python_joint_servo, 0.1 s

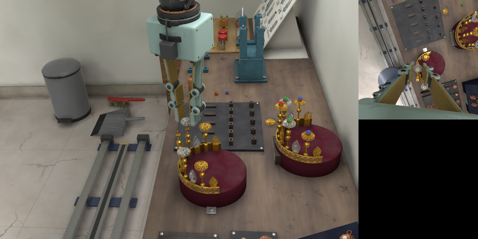R joints -33 37 125 0 18 -32, 546 335 180, 0 0 -100, 91 -42 0, 28. Torso joints 229. Camera 657 -476 730, -13 81 -57, 99 11 -8
arm.servo_j([-0.576, 0.641, 2.182, 0.001, 0.319, -0.558])
arm.gripper.move(0.028)
torso.move(0.229)

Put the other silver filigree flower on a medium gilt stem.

arm.servo_j([-0.575, 0.645, 2.182, 0.001, 0.316, -0.558])
arm.gripper.move(0.000)
